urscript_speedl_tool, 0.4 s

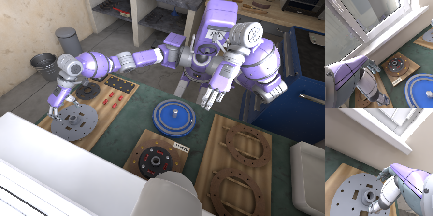R -384 623 413, 0 100 0, -63 0 -78, 77, tips 15 0 124, 24 90 125, 6 94 125, -10 40 66. L 204 429 372, 0 100 0, 47 0 88, 76, tips 15 0 124, 24 -90 125, 6 -94 125, -10 -40 66. Base. Camera 730, 6 80 59, 100 -7 0

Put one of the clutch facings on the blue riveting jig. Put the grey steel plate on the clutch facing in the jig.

speedl(in_tool([-0.001, 0.001, 0.067, 0.00, 0.00, 0.00]), a=5) # right
rq_move(110) # right
set_thumb([0.000, 0.022, 0.001]) # right
set_index([0.000, -0.017, 0.000]) # right
set_middle([0.000, -0.023, 0.000]) # right
set_ring([0.000, 0.000, 0.000]) # right
speedl(in_tool([-0.186, 0.063, 0.116, -0.01, -0.01, 0.60]), a=5) # left
rq_move(140) # left
set_thumb([0.000, -0.035, 0.001]) # left
set_index([0.000, 0.027, 0.000]) # left
set_middle([0.000, 0.038, 0.000]) # left
set_ring([0.000, 0.000, 0.000]) # left
set_base([0.000, 0.000, 0.000])
